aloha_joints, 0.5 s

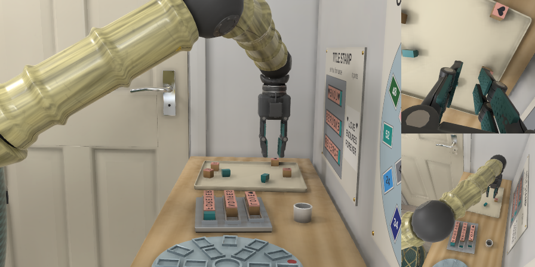R joints 123 15 51 76 -50 -75 -17, 865 -31 882, -1 -1 -100, 87 -50 -1, 30. Torso joints 418. Camera 147 -1005 1150, 45 87 -18, 89 -46 -1
[2.150, 0.264, 0.882, 1.326, -0.875, -1.302, -0.290, 0.27, 0.418]

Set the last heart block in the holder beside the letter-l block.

[2.019, 0.084, 0.909, 1.012, -0.853, -1.358, -0.338, 0.27, 0.418]
